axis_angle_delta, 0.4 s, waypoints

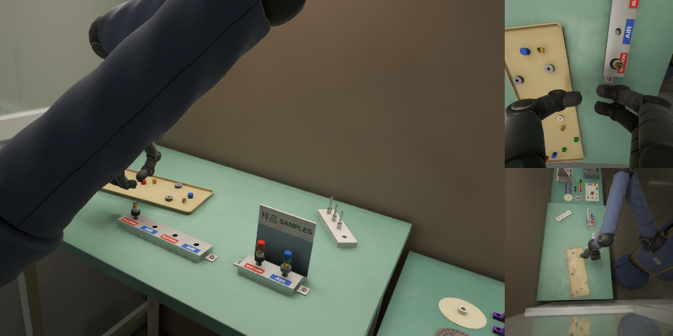R 532 -492 78, 0 0 -100, -69 72 0, 20, tips 0 -22 158, 15 21 160, -15 20 160. Base. Camera -394 -479 501, 88 -30 -37, -28 -95 9

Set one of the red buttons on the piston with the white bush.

position: 13.7 -1.7 -3.6; rotation: -0.14 -0.58 -0.81 0.7; gripper: 2.1; thumb: 0.0 0.0 0.0; index: 0.0 0.0 0.0; middle: 0.0 0.0 0.0
base: 0.0 0.0 0.0
